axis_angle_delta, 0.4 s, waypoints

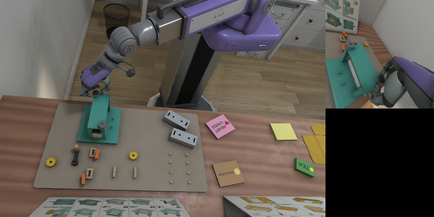R 272 -612 113, -2 1 -100, 30 -95 -2, 14, tips 17 24 104, 17 71 106, 6 35 84, -8 30 75, -17 31 65. Base. Camera 785 -606 766, -53 28 -81, 23 96 18

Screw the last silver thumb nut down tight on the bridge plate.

position: 0.1 -0.3 0.0; rotation: 0.00 -0.02 1.00 52.6; gripper: 1.3; thumb: 0.0 0.0 0.0; index: 0.0 0.0 0.0; middle: 0.1 0.1 0.3; ring: 0.0 0.1 0.3; little: -0.1 0.1 0.6
base: 0.0 0.0 0.0
